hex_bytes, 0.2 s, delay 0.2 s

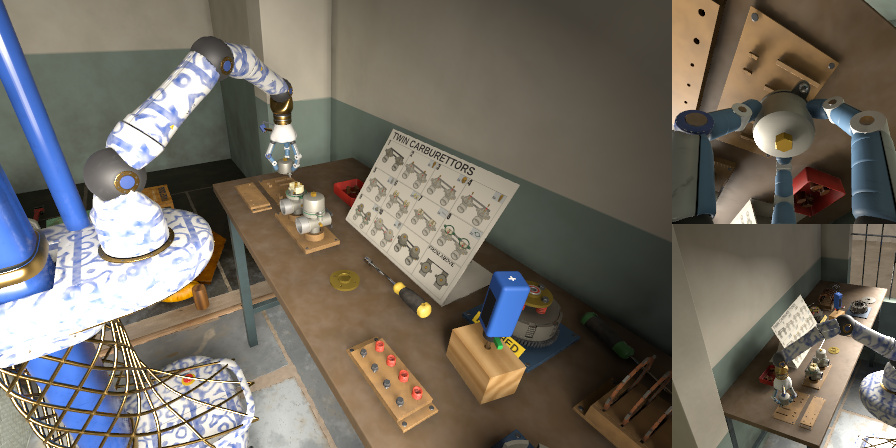R -170 488 1193, 0 100 0, 89 0 47, 50, tips 0 -32 146, 28 16 146, -29 17 146. Base. Camera 1410, 1 52 85, 100 -2 0

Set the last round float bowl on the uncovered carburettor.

60E7926C3800800800C0E800800800800800800800800800800800800
